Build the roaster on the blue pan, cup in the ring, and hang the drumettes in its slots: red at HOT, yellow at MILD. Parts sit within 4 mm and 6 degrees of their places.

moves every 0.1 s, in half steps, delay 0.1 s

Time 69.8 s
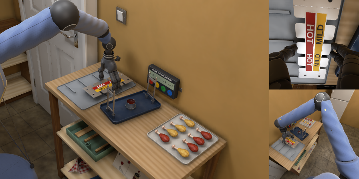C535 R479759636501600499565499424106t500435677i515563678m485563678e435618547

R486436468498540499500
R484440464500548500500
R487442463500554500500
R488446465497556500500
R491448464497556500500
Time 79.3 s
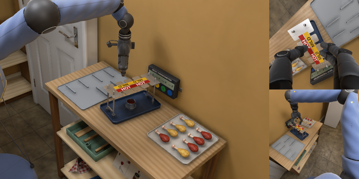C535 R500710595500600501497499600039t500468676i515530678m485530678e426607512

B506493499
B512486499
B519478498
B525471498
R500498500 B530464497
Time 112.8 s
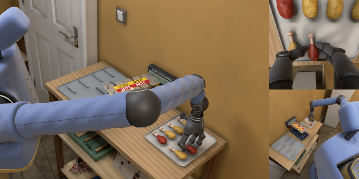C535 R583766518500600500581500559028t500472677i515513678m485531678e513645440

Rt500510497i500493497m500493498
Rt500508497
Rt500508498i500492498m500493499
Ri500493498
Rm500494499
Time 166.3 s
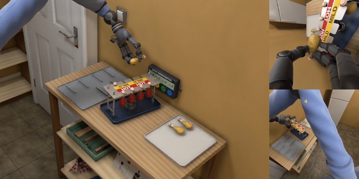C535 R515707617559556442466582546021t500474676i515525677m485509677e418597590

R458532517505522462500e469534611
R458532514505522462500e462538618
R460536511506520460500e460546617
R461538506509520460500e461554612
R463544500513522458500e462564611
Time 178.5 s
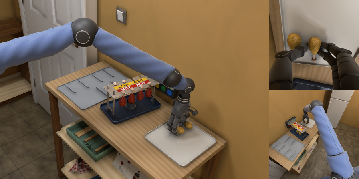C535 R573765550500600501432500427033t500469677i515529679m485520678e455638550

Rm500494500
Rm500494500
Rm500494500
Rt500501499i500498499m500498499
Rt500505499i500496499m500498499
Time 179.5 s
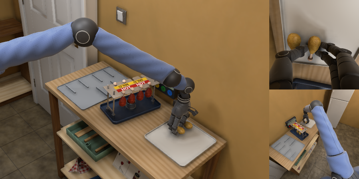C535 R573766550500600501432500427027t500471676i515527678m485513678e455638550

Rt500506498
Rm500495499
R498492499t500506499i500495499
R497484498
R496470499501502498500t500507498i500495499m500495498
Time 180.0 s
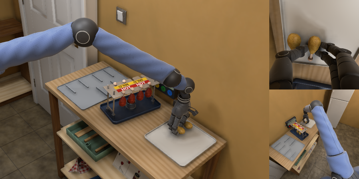C535 R573765550500600501432500427026t500471676i515526678m485513678e455638550

R495452504501506496500t500508498i500494499m500494498
R491438509503516492500
R488426516504526488500t500508498
R481422526507536483500t500509498
R478422534508544479500t500510497i500493498m500493497
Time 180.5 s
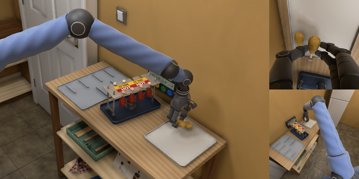C535 R572751553508600502422507438025t500472676i515526678m485513678e447622549

R475422541508548476500
R472420549506548475500t500509497
R467420555507546473500e444428524
R462418559507546470500e441430531
R459420564507546470500
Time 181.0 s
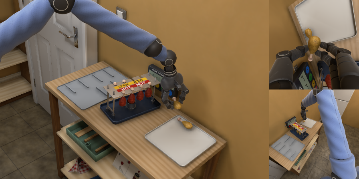C535 R565730565533594501408532477025t500472676i515526678m485512678e429597552

R457422567505546469500
R454426568505544469500
R450430570506544467500
R449438571506542465500
R446446572506542465500e465484566
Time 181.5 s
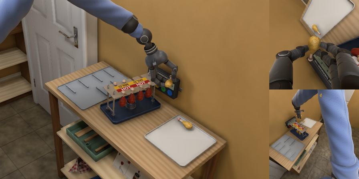C535 R554710584558581487421559517025t500472676i515526678m485512678e410582565

R443456572507540463500e490500537
R443464570507540463500e514516522
R443474562508540461500e513524554
R441484561509538460500e500528599
R438498562509538460500e496538625
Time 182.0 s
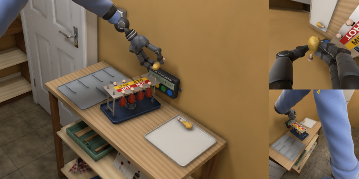C535 R540700602574559468457579545025t500472676i515526678m485512678e407582578

R441508558511536461500e497550631
R445518549512534462500
R446526540514534461500
R447534536515534459500
R449542533516534460500
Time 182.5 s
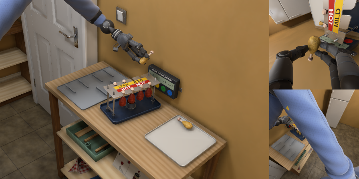C535 R525704617579535449504580560025t500472676i515526678m485512678e405595609

R452546529518532461500
R455550522519532460500m500494498e507602606
R458552517521532461500e500604603
R462556512521530464500e486602601
R465556507520528465500e477600597
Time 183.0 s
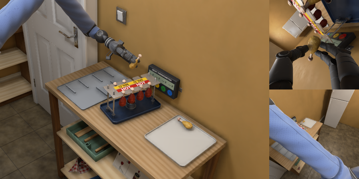C535 R513717624571518432548558565025t500472676i515526678m485513678e403618636

R470556501523528465500e480600586
R475562494526530464500e487600572
R483562483525528469500e503592551
R491558474520522475500e516578529
R498542472514514483500e521556512
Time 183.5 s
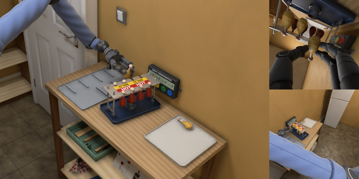C535 R506734623556513418578525558024t500472676i515526678m485513678e401639651

R500526476509508491500
R499510484
hold
hold
hold
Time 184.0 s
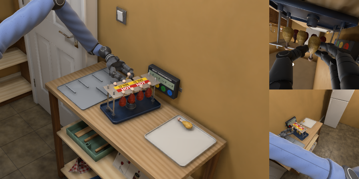C535 R506739619553514416582517555024t500472676i515526678m485513678e403642651

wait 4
R498496496501500498500
hold
R498496496
hold
hold
R500498493500502500500e498524513
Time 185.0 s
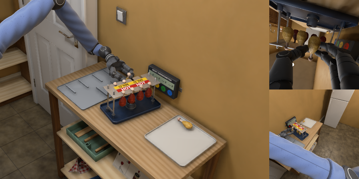C535 R507739619553514416582517555024t500472676i515526678m485513678e403642650

R505498486499504502500e492528519
R511498481499504502500e492532521
R512500477499506502500e501530513
R513500475
R513498475
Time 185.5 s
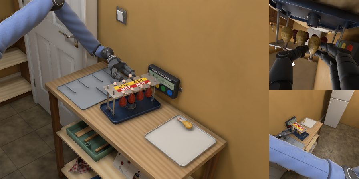C535 R509740615549513414584518551024t500472676i515526678m485513678e402645652

R511498478
R507498483
R504498488
R503498492
hold
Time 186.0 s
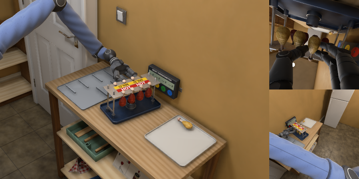C535 R512741610549513414584519551024t500472676i515526678m485513678e405645651

hold
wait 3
R497498498
Rt500507498i500494499m500496499
R497500498t500502500i500498500m500499500
Rt500499500i500501500m500501500
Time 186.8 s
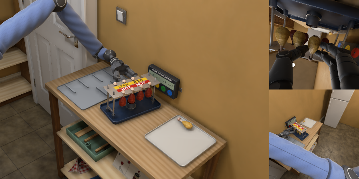C535 R512741610549513414584518551025t500472676i515526678m485513678e405645651

Rt500498500i500502500m500502500
R496496499t500497500i500503500m500503500
R493496503t500496500i500504500m500504500
R490494510t500494500i500505500m500514500
R482490524499498504500t500497500i500503500m500515500
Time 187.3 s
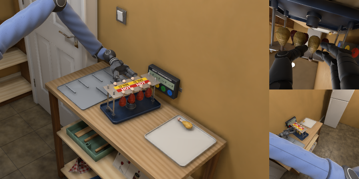C535 R511741612549513414584519551035t500467677i515530678m485518678e404645651

R474484536499496509500t500501500i500500499
R469470539496490519500i500499500
R471456533495484531500e462448502
R480446518496482536500e458426490
R489442502496480536500e478416465
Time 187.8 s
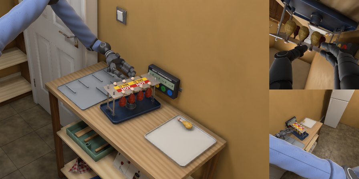C535 R505733621555521419572537559041t500468677i515531678m485531678e395631651

R497442493498480538500e504410439
R506444485500478534500e515410424
R512446479499478532500e520416418
R515446476501478530500e521422412
R518450471501476530500e522426405
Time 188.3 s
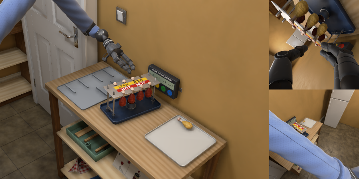C535 R507720617560539430544557570041t500468677i515531678m485531678e396604629

R525452466502474528500e522432398
R530456462503474527500e524440394
R535462459503470527500e526446388
R540468455502468528500e528452382
R549474449503466530500e529460378
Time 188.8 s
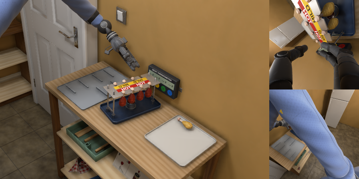C535 R516710608563557447508563577041t500468677i515531678m485531678e401586598

R555482444505462528500
R562490441505456528500
R569500439502452528500
R576510436502450528500e545504379
R580520437501448526500e549518390
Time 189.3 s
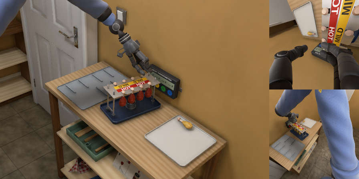C535 R534711593561575474461557572041t500468677i515531678m485531678e408580563

R580528440501448526500e556532402
R579538441500446524500e562546417
R578544443498446523500
R575548448496446522500
R574550452495446521500
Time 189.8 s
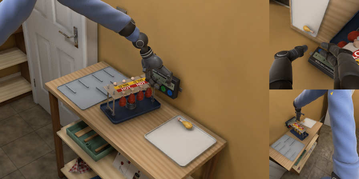C535 R555722578547588499420543541041t500468677i515531678m485531678e422590543

R569552456493446520500
R565554461492446519500
R560554464492446519500
R555552468490446517500
R550548472488446516500
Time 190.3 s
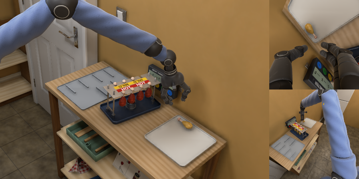C535 R572738568526596511404527492041t500468677i515531678m485531678e440611542

R544544477487448518500
R536538481486448517500
R528532485484450516500
R520524490485454514500
R513518492486460512500
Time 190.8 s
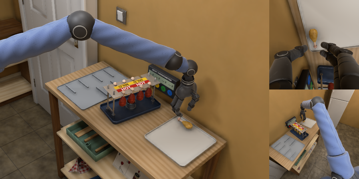C535 R581748564505600505416507446041t500468677i515531678m485531678e454635551

R507510493491472509500
R502504497494484505500
hold
hold
hold
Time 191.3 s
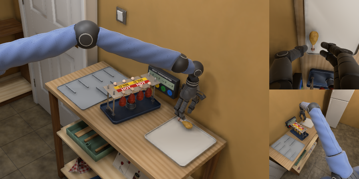C535 R583750563500600500425500434041t500468677i515531678m485531678e457643555

hold
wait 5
R497498500
hold
hold
hold
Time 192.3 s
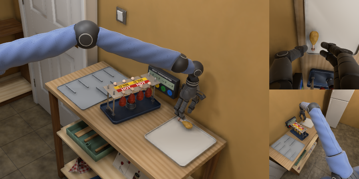C535 R583751563500600500424500435041t500468677i515531678m485531678e457643555

R501506496
R505518494
R507536490
R508544489503502500500
R504544491
R497536493
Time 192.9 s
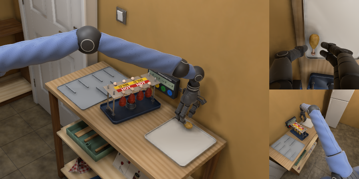C535 R585759561500600501424500435041t500468677i515531678m485531678e459651553

R493526493
R489516492t500503500i500497500m500497500
R490510493t500503499m500497499
R494506495t500507498i500495499m500495499
Rt500510497i500492498m500492498
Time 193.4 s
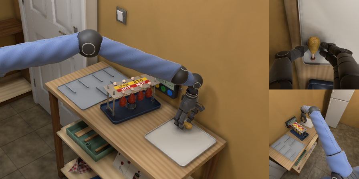C535 R584765560500600501424501435036t500470676i515529678m485529678e460652552

R497500498t500506499i500495499m500495499
hold
Rt500505499i500494499m500498500
Rt500506498i500493498
Rt500507498i500492498m500496499
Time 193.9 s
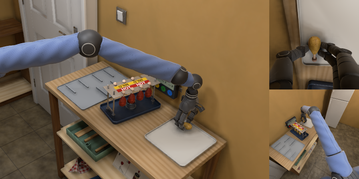C535 R584766560500600501424500435029t500474676i515527677m485523677e460652553

Rt500507498i500491498
hold
Rt500507498
hold
R496494499
R496486499
R496468499501504498500t500506499i500493499m500499500
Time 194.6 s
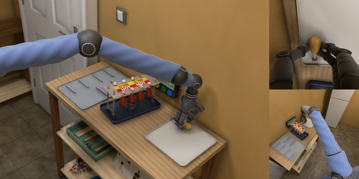C535 R584765560500600501424500435027t500475675i515527677m485521676e460652553

R492450501501510496500t500504499i500494499m500500501
R481436506503520492500
R467428511505532489500t500505499i500493499m500499500
R456422520507542487500m500498499
R443422528506546485500t500507498i500491498m500497499
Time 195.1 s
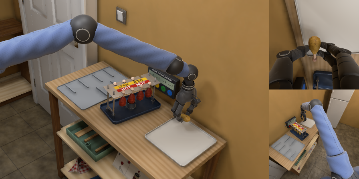C535 R578750563509600503411509455027t500474676i515527678m485521677e451629552

R434422537506544482500t500508497i500490497m500497499
R427420543504542481500e432396513
R423418546504540481500t500509497m500497499e428402517
R422422547504540481500
R421426549504538478500
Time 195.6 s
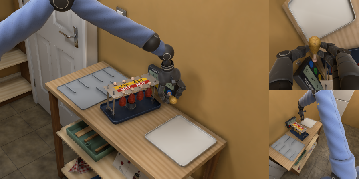C535 R560729574529596500405529493026t500475676i515526678m485521677e429597553

R420430553504536478500
R418432556505536476500
R416438558504536474500
R421448559504536474500e452464505
R431460554506532475500e490490463
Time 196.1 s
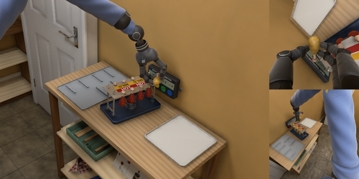C535 R539712589550586491418551525026t500475676i515526678m485521677e408578556

R441468548506530475500e513506455
R439476550508532471500e523514475
R431482561510536465500e519514526
R432492567510538463500e509514580
R438502566511538461500
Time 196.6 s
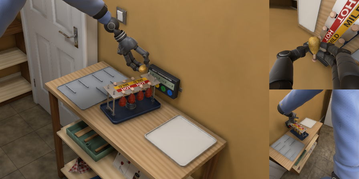C535 R523706604569569479448568552026t500475676i515526678m485521677e408578555

R450514560511536461500
R462522549511534464500
R471530541515532466500
R475532534515530466500
R479534532515528466500
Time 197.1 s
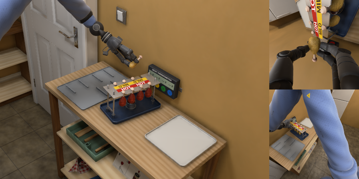C535 R513712618580547463490571570026t500475676i515526678m485521677e408587588

R483536530515528466500e510574626
R487538528516528467500e510582620
R491542523516526467500e512588610
R496544519519528467500e515596602
R500546517520528465500
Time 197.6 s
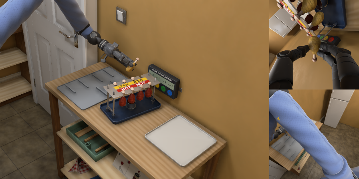C535 R510722625580529448529557577026t500475676i515526678m485521677e410607618

R502544514520528465500e508604595
R506542509522528466500e495598593
R508538506522528466500e485596590
R510536500525530466500e483596582
R514534495527530465500e487594569
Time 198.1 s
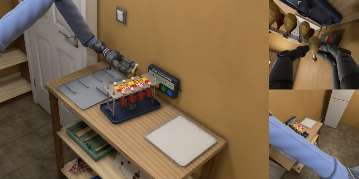C535 R512734628571516432564526573026t500475676i515526678m485521677e408631640

R517526490527530465500e496588554
R517518487525526469500e501578540
R511510488519520477500e502556524
R506504492512512487500e504540515
Rt500507498m500499500e503526510
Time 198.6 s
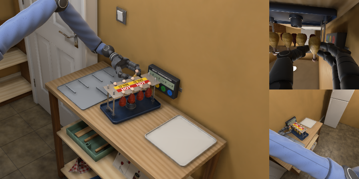C535 R516740626559514421580495559026t500475676i515526678m485521677e407645649

Rt500505499i500492498m500500501
R497496498501500498500
hold
Rt500506498
hold
hold
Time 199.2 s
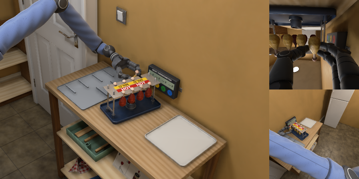C535 R516740626559514420581493559027t500474676i515526678m485521678e407645649

hold
hold
R499496494
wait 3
R500496493499502502500e497520510
R504496488499504502500e493526517
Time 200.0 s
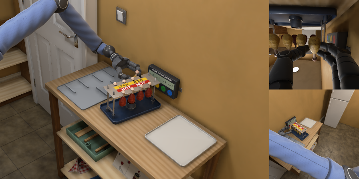C535 R516740625559514420581494559027t500474676i515526678m485521678e407645649

R511498481499504502500e492528519
R515498476500504500500e500526510
R514498473e510520500
R513498475502502501500
R511498478
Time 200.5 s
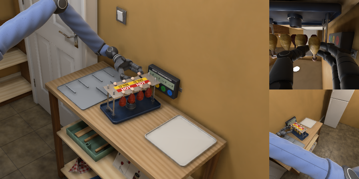C535 R520740620556514418583495556027t500474676i515526678m485521678e407647650

R508498481500500500500
R505496486
R501496491
hold
hold
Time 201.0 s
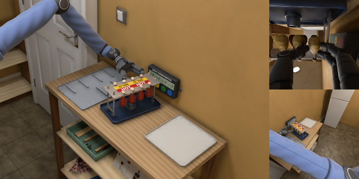C535 R522740617556514418583495556027t500474676i515526678m485521678e409647648

hold
hold
hold
R498500499
R497502500t500504499i500494499
Rt500502500i500498500
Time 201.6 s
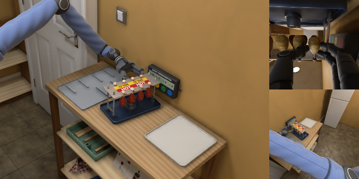C535 R522741617556514418583495556027t500474676i515526678m485521678e409647649

R497500498t500499500i500501500m500501500
R497498498t500498500i500502500m500503500
Rt500497500i500503500m500504500
R496496502t500496500i500503500m500504500
R491496509m500503500
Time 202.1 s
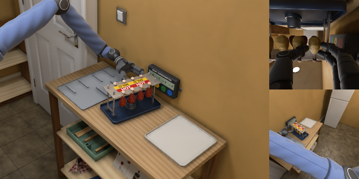C535 R522741617556514418583495556034t500471677i515530679m485525678e409648649

R484494518t500498500i500500499m500505500
R476494527
R462492532503498502500
R451492531507498507500t500496500i500504500m500505500e476480510
R439486520512498514500t500492500i500508500m500509500e468448499
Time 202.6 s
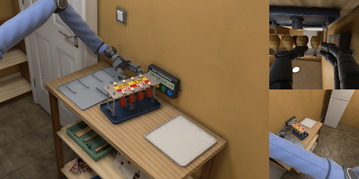C535 R514741625556518419582496557039t500468677i515530678m485530678e404644651

R429480510517496517500t500492500e478420476
R428478500520496520500e493404451
R433480494521498522500e504410439
R437482489521498522500e510416431
R435480490521496522500e512418422
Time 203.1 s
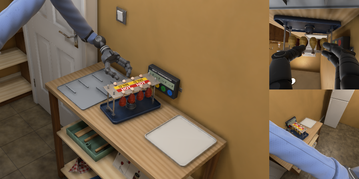C535 R496737626554541427580500560055t500461677i515538678m485538678e400617637

R434478489521496522500e512422418
R434478489521498522500
R434480489521498522500
R441482490519498518500
R457486491512498514500e525474434
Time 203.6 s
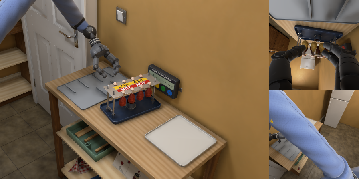C535 R479734624547563439577504563055t500461677i515538678m485538678e403596612

R476492495509500509500e526494460
R491496499e519504487
Re510508503
hold
hold
